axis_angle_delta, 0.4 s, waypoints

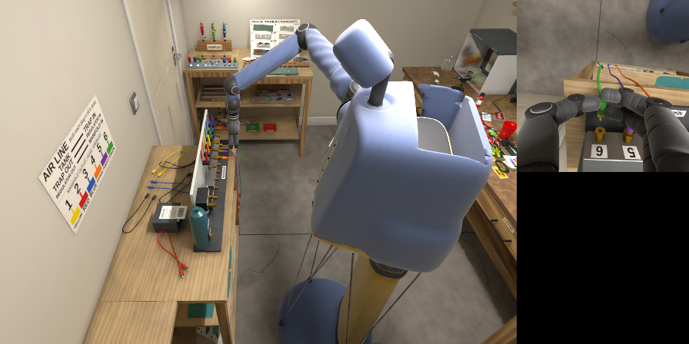R 688 -490 919, 3 5 -100, -34 94 3, 1, tips 0 -14 159, 15 5 161, -15 12 161. Base. Camera 143 859 2076, 21 -70 -69, -96 -28 0

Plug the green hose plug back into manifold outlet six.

position: 1.1 0.6 -0.1; rotation: -0.10 0.72 -0.69 0.7; gripper: 0.0; thumb: 0.0 1.4 -0.9; index: 0.0 -1.2 -0.7; middle: 0.0 -1.2 -0.7
base: 0.0 0.0 0.0
